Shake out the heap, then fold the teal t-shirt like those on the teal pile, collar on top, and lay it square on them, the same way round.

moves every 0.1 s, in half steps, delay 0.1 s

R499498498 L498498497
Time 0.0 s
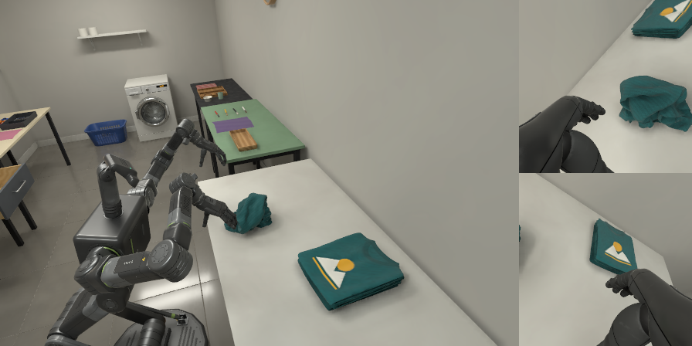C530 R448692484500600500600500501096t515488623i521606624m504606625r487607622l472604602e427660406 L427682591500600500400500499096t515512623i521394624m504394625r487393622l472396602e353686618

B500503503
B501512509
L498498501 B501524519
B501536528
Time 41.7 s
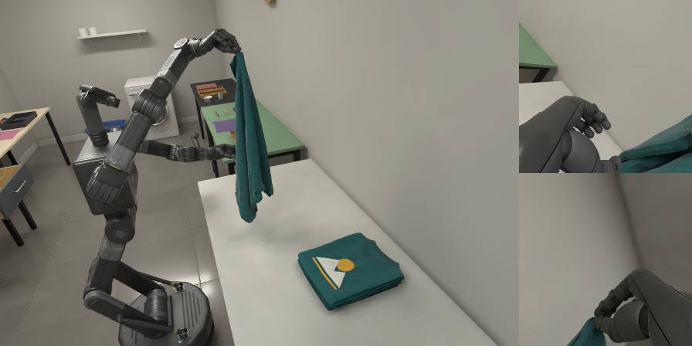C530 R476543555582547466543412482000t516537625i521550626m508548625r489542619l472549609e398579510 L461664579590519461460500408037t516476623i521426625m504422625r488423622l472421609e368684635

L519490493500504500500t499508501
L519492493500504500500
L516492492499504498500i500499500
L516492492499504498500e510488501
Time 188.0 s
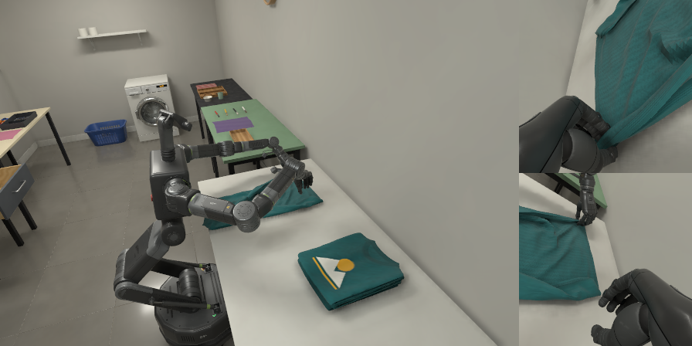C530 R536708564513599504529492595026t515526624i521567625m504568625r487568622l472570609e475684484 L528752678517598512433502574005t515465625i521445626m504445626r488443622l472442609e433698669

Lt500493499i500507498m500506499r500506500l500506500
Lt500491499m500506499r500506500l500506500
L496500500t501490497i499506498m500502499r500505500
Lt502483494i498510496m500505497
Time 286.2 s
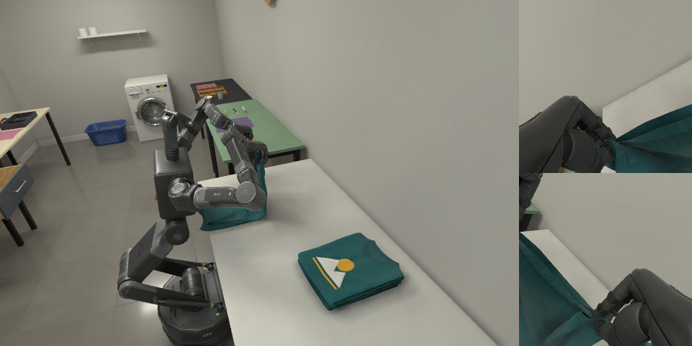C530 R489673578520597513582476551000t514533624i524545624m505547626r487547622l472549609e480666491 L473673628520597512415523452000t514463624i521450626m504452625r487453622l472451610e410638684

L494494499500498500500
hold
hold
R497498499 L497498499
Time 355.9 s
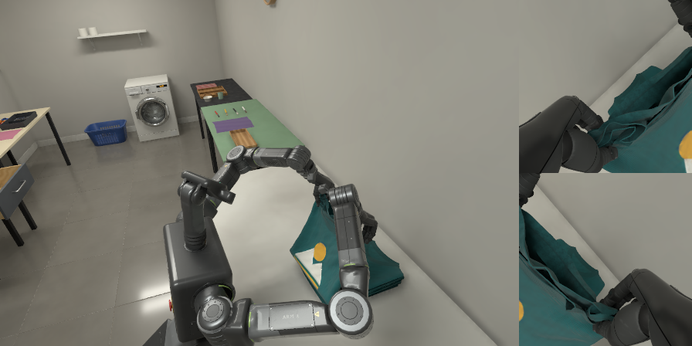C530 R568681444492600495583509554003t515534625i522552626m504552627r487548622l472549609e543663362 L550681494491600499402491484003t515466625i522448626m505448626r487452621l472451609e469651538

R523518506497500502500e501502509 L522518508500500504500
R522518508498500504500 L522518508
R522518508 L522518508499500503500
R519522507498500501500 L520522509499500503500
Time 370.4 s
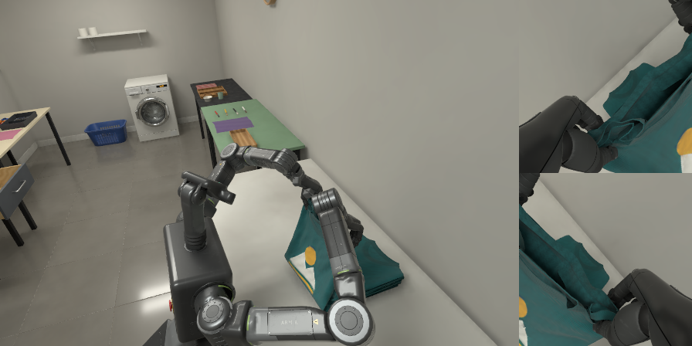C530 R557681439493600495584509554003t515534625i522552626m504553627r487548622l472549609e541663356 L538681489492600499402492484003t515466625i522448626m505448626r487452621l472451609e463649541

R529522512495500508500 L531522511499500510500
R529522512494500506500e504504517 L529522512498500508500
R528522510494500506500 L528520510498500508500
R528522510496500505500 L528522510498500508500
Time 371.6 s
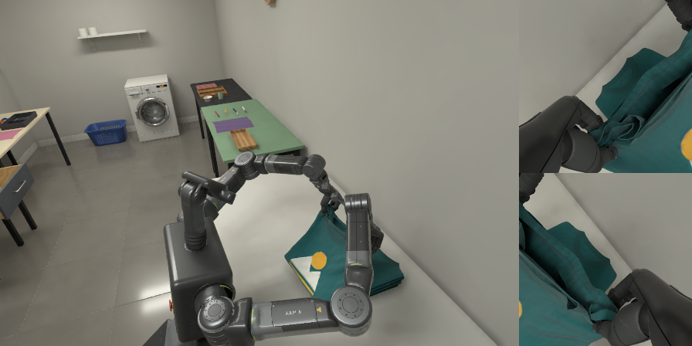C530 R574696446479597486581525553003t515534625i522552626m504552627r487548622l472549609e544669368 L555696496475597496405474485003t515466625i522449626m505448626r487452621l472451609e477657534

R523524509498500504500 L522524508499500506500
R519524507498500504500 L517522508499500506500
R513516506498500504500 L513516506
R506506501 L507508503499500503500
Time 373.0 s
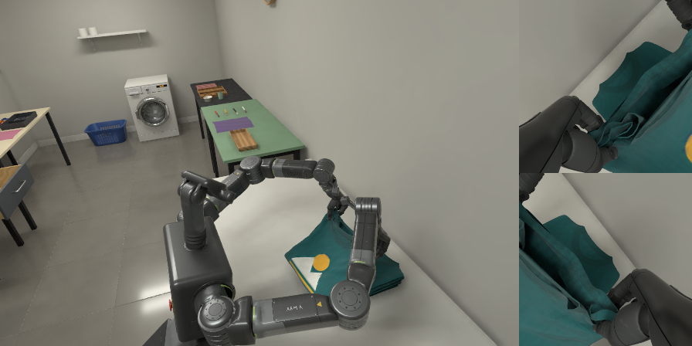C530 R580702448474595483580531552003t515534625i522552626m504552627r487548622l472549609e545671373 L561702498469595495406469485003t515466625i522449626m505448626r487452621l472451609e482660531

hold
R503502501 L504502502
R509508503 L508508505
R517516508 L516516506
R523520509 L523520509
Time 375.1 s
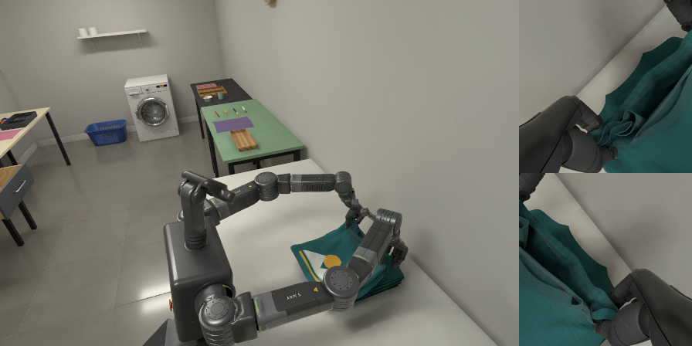C530 R601722457475596484580529552003t515534625i522552626m504552627r487548622l472549609e543679393 L582722506471596495406471485003t515466625i522448626m505448626r487452621l472451609e495673516

R519518507 L518518505501500497500
R516516506501500497500 L514518507502500496500
R513516506502500496500 L512518507502500496500
R511516502502500496500 L512516507500500496500
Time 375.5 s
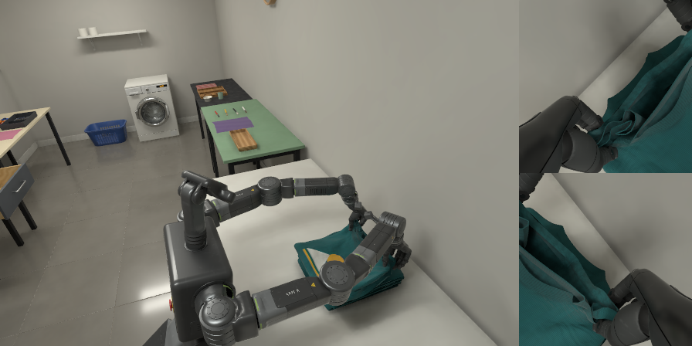C530 R606727458477596485581528552003t515534625i522552626m504552627r487548622l472549609e541680399 L587726507473596496405472485003t515466625i522448626m505448626r487452621l472451609e498676512

R511516502502500496500 L512514504500500496500
R509514503502500496500 L511514502
R507512503 L509512503502500496500
R504508500 L504508502
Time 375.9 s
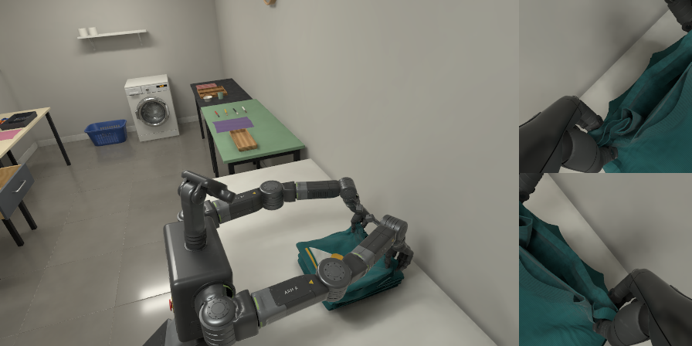C530 R609730460479597486581525553003t515534625i522552626m504552627r487548622l472549609e539681403 L590730509475597496404475485003t515466625i522448626m505448626r487452621l472451609e500678508

R500504500
R497498499501500497500 L497498499
hold
hold
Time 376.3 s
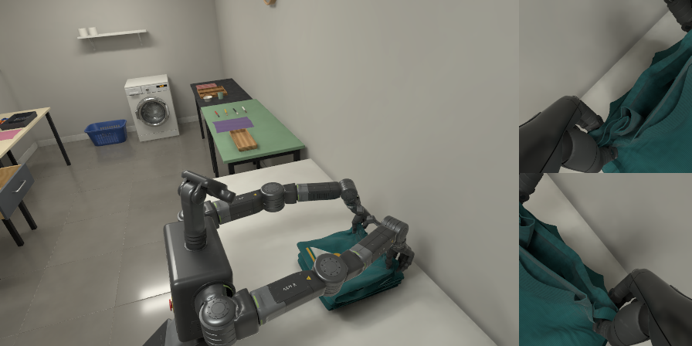C530 R610732460480597487581524553003t515534625i522552626m504552627r487548622l472549609e538681406 L591731509476597496404476484003t515466625i522448626m505448626r487452621l472451609e500679506

L496498498
hold
hold
R492498495 L494498499
hold
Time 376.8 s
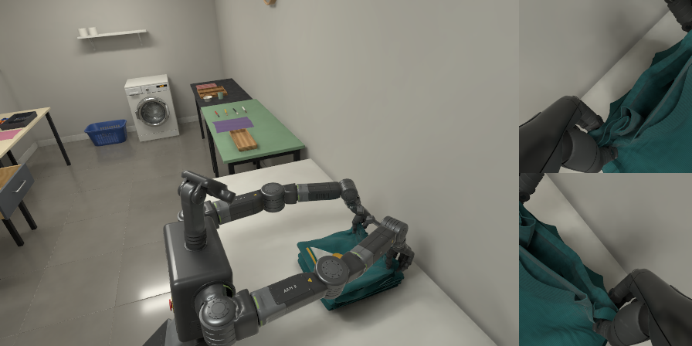C530 R610732460480597487581524553003t516534625i522552626m504552627r487548622l472549609e539682405 L591731509476597496404476484003t515466625i522448626m505448626r487452621l472451609e501679506

L494498499
hold
hold
L494498499
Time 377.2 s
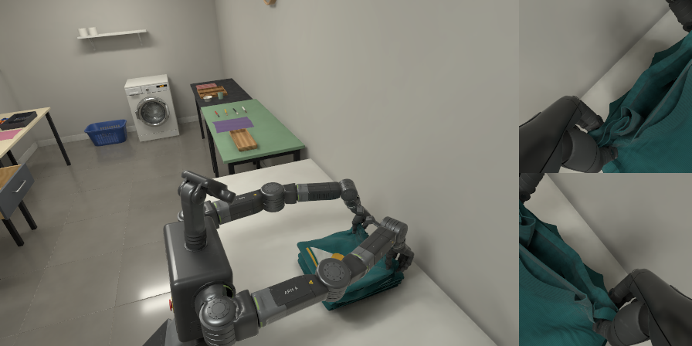C530 R610732460480597487582524553003t516534625i522552626m504552627r487548622l472549609e539682403 L591732509476597496404476484003t515466625i522448626m505448626r487452621l472451609e500679507

R496496498
hold
hold
hold
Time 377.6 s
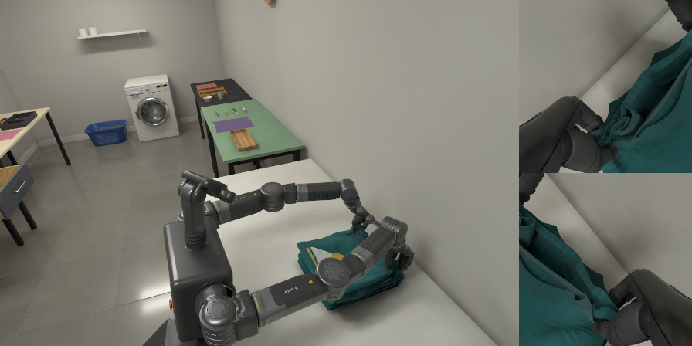C530 R610732460480597487581524553003t516534625i522552626m504552627r487548622l472549609e539682403 L591732509476597496404476484003t515466625i522448626m505448626r487452621l472451609e500679507

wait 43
R497500499 L498498501
R499500498502500499500 L501500502501500497500
R503500501504500495500 L506502501500500493500
R506502498505500492500 L507502503502500492500
R507504500505500492500 L508502502502500492500
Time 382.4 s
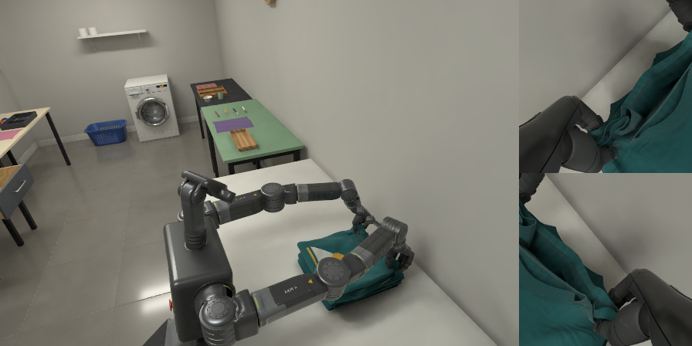C530 R610732460481597488582522553003t516534625i522552626m504552627r487548622l472549609e539682403 L592732510478598496404478484003t515466625i522448626m505448626r487452621l472451609e500679507

R507504500505500492500 L508504502502500492500
R504504500 L507504503500500493500
R502502499502500496500 L504502502501500494500
hold
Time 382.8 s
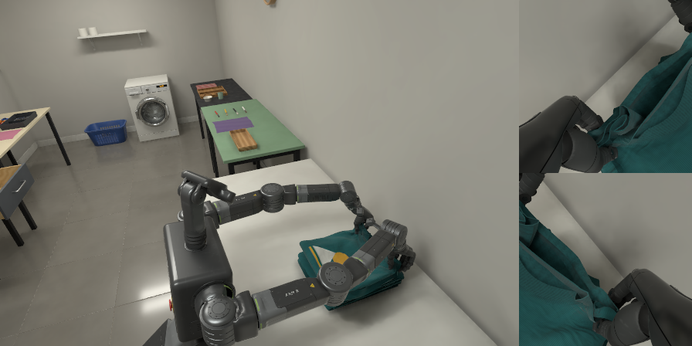C530 R613733461486599491583517554003t516534625i522553626m504553627r487548622l472549609e540684400 L594733510483599497403483484003t515466625i522448626m505448626r487452621l472451609e500681508

R499498498
hold
hold
hold
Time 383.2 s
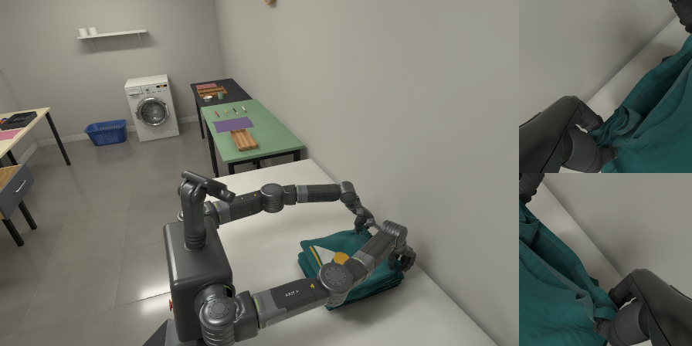C530 R613733461486599491583516554003t516534625i522553626m504553627r487548622l472549609e540684400 L595733510484599498403484484003t515466625i522448626m505448626r487452621l472451609e500681508

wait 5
R499498498502500496500t503533485i497481491m501489494r500501500l500501500 L498496501501500497500t504467485i497519491m500509495r500499500l500499501
R502498499t501519493i498494497m500500497r500509501l498509502 L501496502t502481492i498506497m499499498r499490502l498491502
R503498498502500496500t500495499i499516501m499515499r499520502l497522502 L501496502501500494500t500506499i499485500m499485500r498476502l498478502
R503496501502498496500t499480500i499524499m499525499r498529500l500529500 L502498499t500521500i500477500m500475500r500472500l500471500
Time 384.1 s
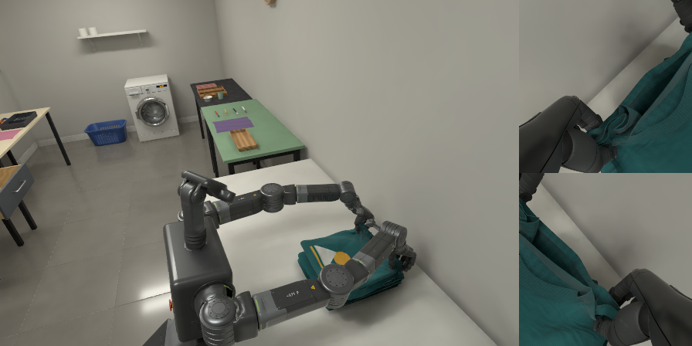C530 R614733461488599492583515554004t516535624i521555627m505555626r487552623l471554610e541685399 L595733511486599498402485484004t515464624i521446626m504445626r486447623l471446610e500681508

R503496501504498495500t499476500i499522498m500522499r500522499 L499498503501500494500t500524500i500476498m501477499r501482499
R501496502504500495500t499480500i500516498m500514499r502512498l502510499 L500496500i500483498r502491498
R500496500t500493500i500506500r502505499l502506499 L500496500501500494500t500506499i500493499r501495499l502495499
R500496500502500496500t500499500i500501500m500501500l501503499 L500496500501500494500t500501500i500499500m500499500l501497499
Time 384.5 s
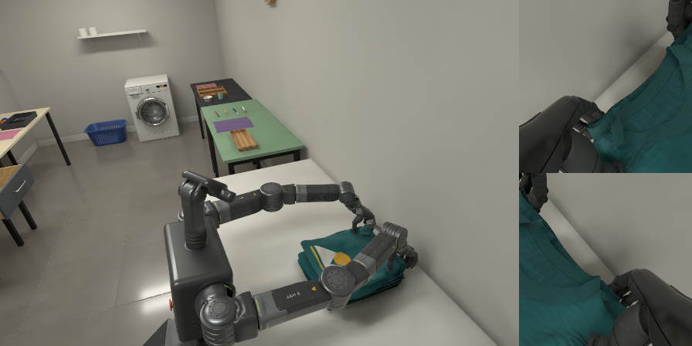C530 R615733462491599494583511554051t515513624i521580625m504579625r487578622l471579610e541685398 L596733511489599498402489484051t515486624i521421625m504421625r487424622l471420610e499681510

R500496500502500496500i500499500 L501496502501500494500i500501501e499496503
R500496500502500496500t500501500 L500496500500500496500
R502496499502500496500 L500494500500500496500
R502494499504500495500e502494496 L500496500500500496500
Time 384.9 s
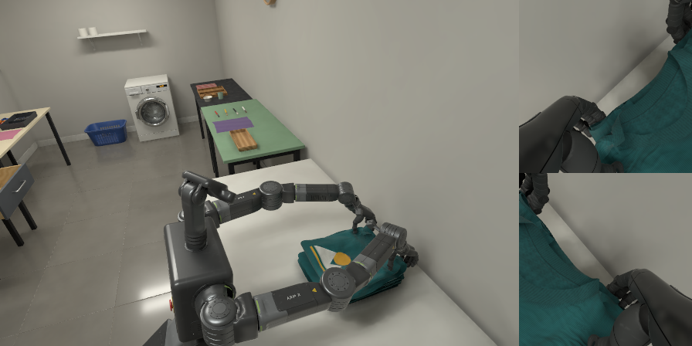C530 R616733462493600495584508554050t515514624i521579625m504579625r488579622l472582609e541686397 L598733511492600499402492484051t515486624i521421626m504421625r487421621l472418609e499680511

R502496499504500495500e503496498 L500496500501500494500
R503496501 L500498500
R501498502502500496500 L501498502501500494500
R501498502502500496500
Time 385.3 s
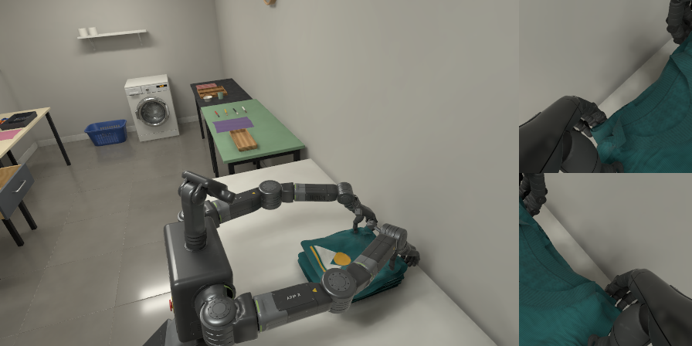C530 R617733462496600497584505555050t515514624i521579625m504579625r488579622l472582609e542685396 L598733512495600499401495484051t515486624i521421626m504421625r487421621l472418609e498680513

R502498499502500496500 L501496502501500494500
R502496499502500496500
R502496499502500496500 L501496502501500494500
R502496499502500496500
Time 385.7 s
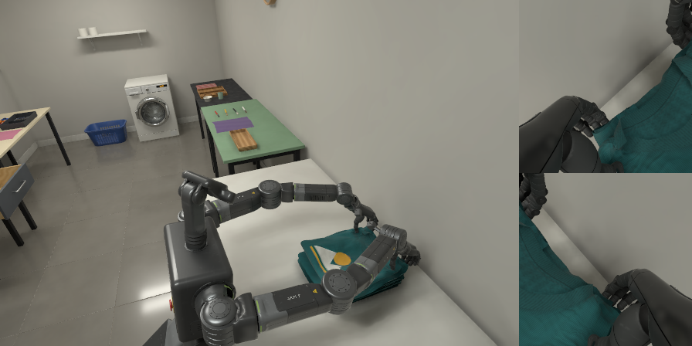C530 R618732463498600499584502555050t515514624i521579625m504579625r488579622l472582609e542686395 L599732512498600500401498484051t515486624i521421626m504421625r487421621l472418609e497680514

L498498501501500497500
hold
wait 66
R499492498501500497500 L498492497500500496500
R501484497502500496500 L498484497502500492500
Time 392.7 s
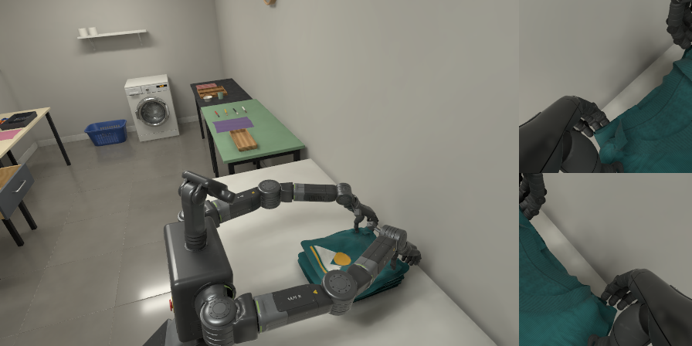C530 R619732463500600500584501555050t515514624i521579625m504579625r488579622l472582609e542686395 L600732513500600500401500484051t515486624i521421626m504421625r487421621l472418609e497680514

R503474493502500496500 L498478497503500486500
R502468492502500496500 L497476492504500483500
R499464487502500496500 L497478488504500483500
R497464481 L497480481502500484500
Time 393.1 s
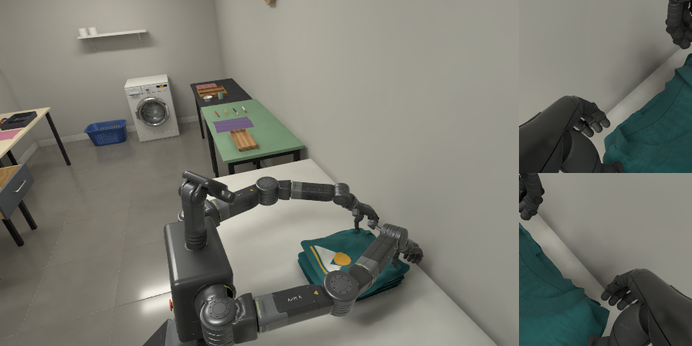C530 R620728462502600501584498555050t515514624i521579625m504579625r488579622l472582609e543684393 L600729512508600502402508484051t515486624i521421626m504421625r487421621l472418609e494679519

R495466474 L496486472500500488500
R494466473 L496488467500500493500
R492466472 L497492466501500494500
R492468472 L501496468501500494500e502494492
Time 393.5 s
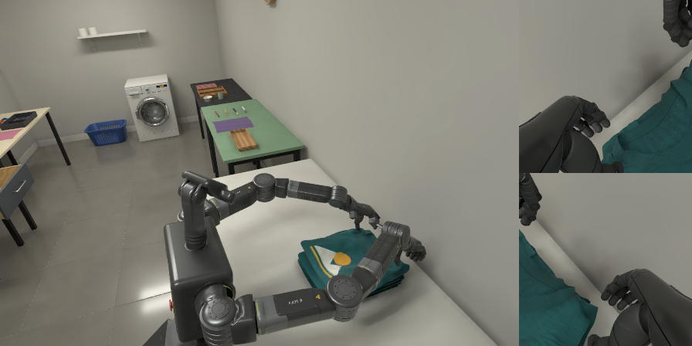C530 R620722458503600502584497555050t515514624i521579625m504579625r488579622l472582609e544682386 L601727507516599502403517484051t515486624i521421626m504421625r487421621l472418609e492677522

R489472476499500503500 L503504472501500494500
R489472479 L505508475
R486472483 L506510484501500497500
R485474484498500501500 L509508496
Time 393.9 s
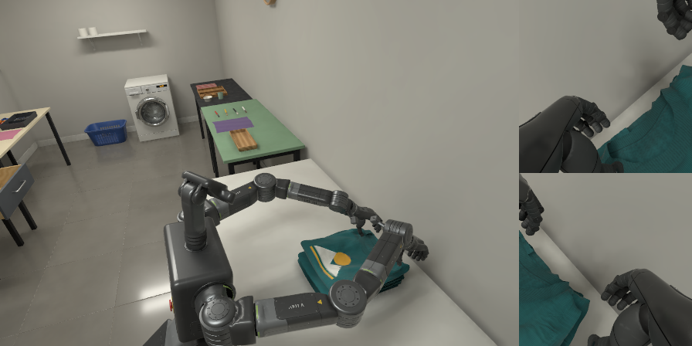C530 R618716453502600501584497554050t515514624i521579625m504579625r488579622l472582609e545680381 L602727502520598503403520484051t515486624i521421626m504421625r487420621l472418609e493676521

R487478487 L511504510
R488482489499500503500 L512502519
R490486492499500503500 L511500524
R490486492 L509500525
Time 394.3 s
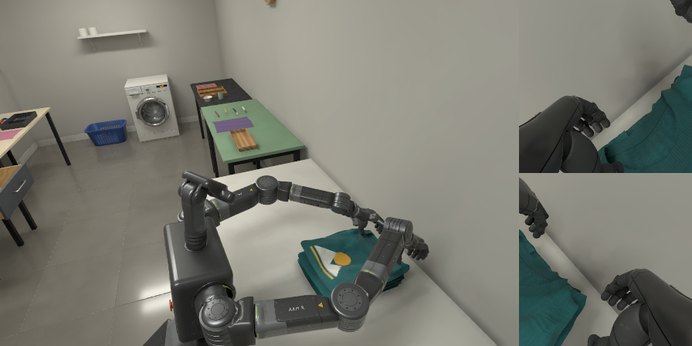C530 R616712450501600501584499554050t515514624i521579625m504579625r488579622l472582609e545678377 L604729503520598503403521484051t515486624i521421626m504421625r487420621l472418609e495678518

R488486493498500501500 L509498525
R488486493498500501500e500486496 L509496525501500497500
R490486495498500504500 L509496525
R490486495 L509496525501500497500
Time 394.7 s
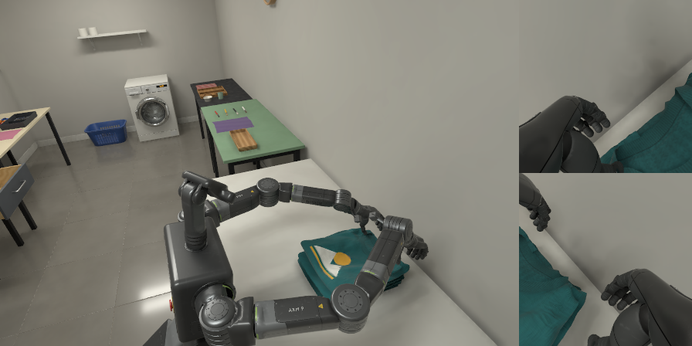C530 R614710449500600500584500554050t515514624i521579625m504579625r488579622l472582609e545677375 L607729508521598503403521484051t515486624i521421626m504421625r487420621l472418609e496680517

R487486494 L509496525500500496500
R487486494498500501500 L506494525
R482482495498500504500 L501486523501500497500
R479478497496500505500 L498474523
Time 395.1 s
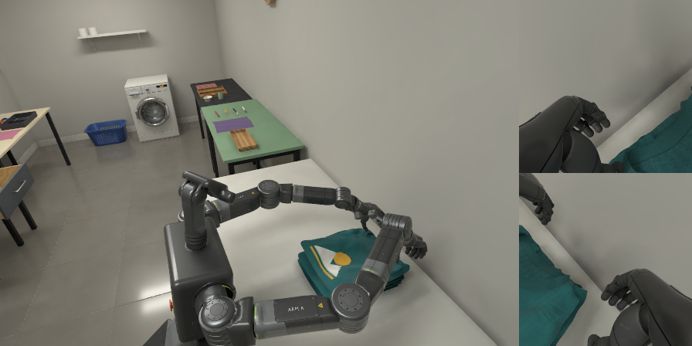C530 R613708448498600499584502554050t515514624i521579625m504579625r488579622l472582609e545675374 L609729513523597503404523484051t515486624i521421626m504421625r487421621l472418609e496682516

R477478498496500505500 L491462520501500497500
R479480501498500504500 L488458515
R484484501 L488462508
R488488500498500501500 L489472502
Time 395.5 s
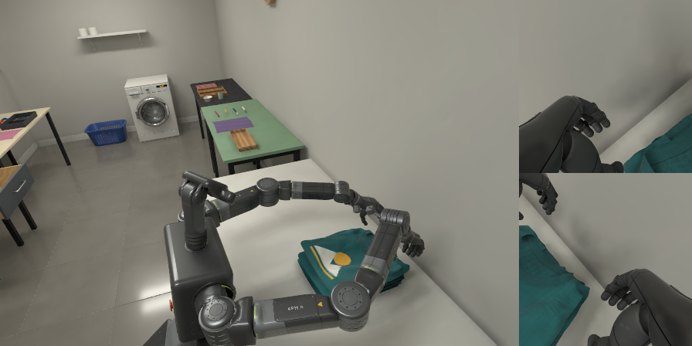C530 R609704448495600497584506554050t515514624i521579625m504579625r488579622l472582609e545673374 L609723517524597504404524485051t515486624i521421626m504421625r487421621l472418609e495679518

L493484500
L496492500
R497498499
hold
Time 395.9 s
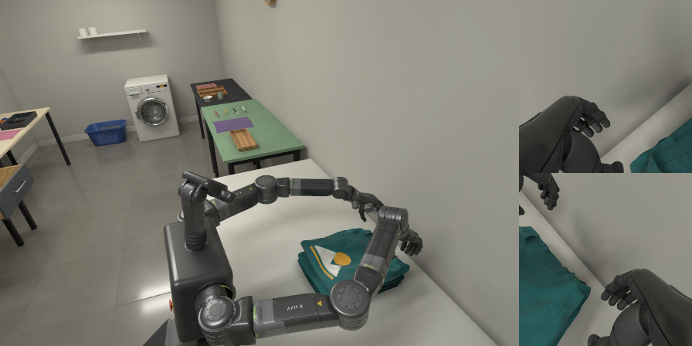C530 R608703448495600496584507554050t515514624i521579625m504579625r488579622l472582609e545672374 L608719517524597504404524485051t515486624i521421626m504421625r487420621l472418609e494678519

L496498498
hold
hold
R498498501
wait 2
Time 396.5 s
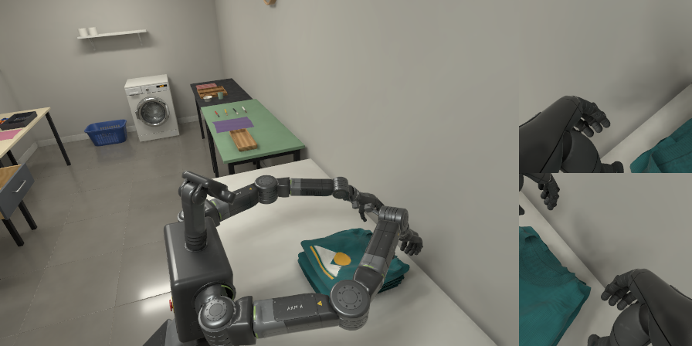C530 R608703448495600496584507554050t515514624i521579625m504579625r488579622l472582609e545672374 L608719517524597504404524485051t515486624i521421626m504421625r487421621l472418609e494678519

hold
R491492494 L482484497501500502500e497484509
R481486489 L467470497500500504500e482472524
R468476480 L448450497499500506500e468460539
